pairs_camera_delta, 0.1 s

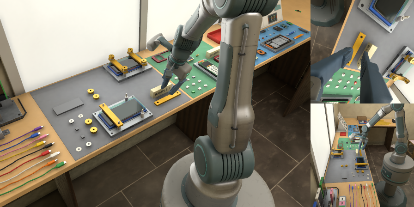R 42 -70 1094, -26 60 76, -73 -63 25, 26. Base. Camera 760, 6 -73 -68

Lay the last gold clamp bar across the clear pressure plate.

position x=+7 y=+10 z=+17 rotation rx=-0.8 ry=+8.4 rz=+7.1
